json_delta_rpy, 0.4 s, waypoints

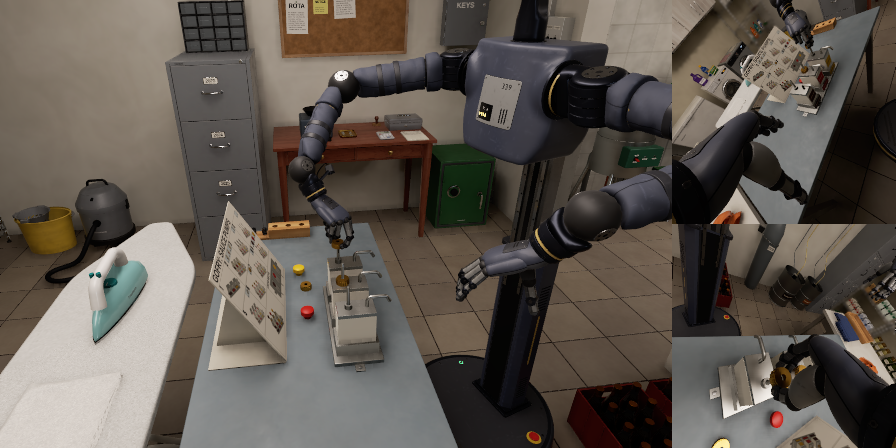R 497 -136 200, 0 1 -100, -50 87 0, 25, tips 15 26 124, 24 65 125, 6 67 125, -10 43 55, -22 42 51. L 419 381 327, 0 0 -100, -57 82 0, 96, tips 15 12 123, 21 -106 124, 4 -106 125, -13 -107 122, -28 -104 102. Base. Camera 934 838 807, -36 -81 -46, -91 41 -2

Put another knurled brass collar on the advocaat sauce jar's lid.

{"right": {"position": {"x": 0.2, "y": -0.1, "z": -26.6}, "grip": 0.10, "thumb": {"thumb_x": 3.1, "thumb_y": 28.6, "thumb_z": -10.3}, "index": {"index_x": -2.5, "index_y": -15.5, "index_z": -4.9}, "middle": {"middle_x": -0.3, "middle_y": -12.5, "middle_z": -4.6}, "ring": {"ring_x": -0.2, "ring_y": 0.3, "ring_z": -0.3}, "little": {"little_x": 0.7, "little_y": -0.9, "little_z": 0.6}}, "left": {"position": {"x": -0.1, "y": -0.4, "z": 0.2}}, "base": {"forward": -0.1, "left": 0.0, "turn_left": 0.0}}
